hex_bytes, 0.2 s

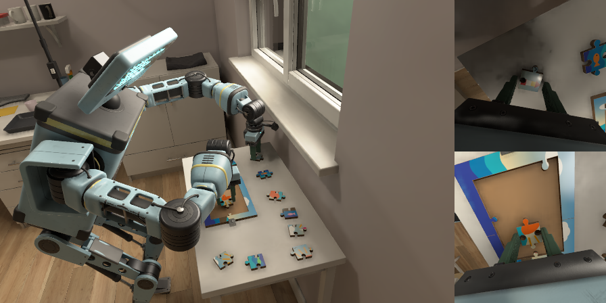R -73 715 802, 1 100 0, 98 -1 21, 43. L 57 718 1086, 0 100 0, -40 0 -91, 52. Base. Camera 743, -5 54 84, 100 9 0

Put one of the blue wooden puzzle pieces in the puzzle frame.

8047FF829800800800ADD7FB80384580080080087D800800800
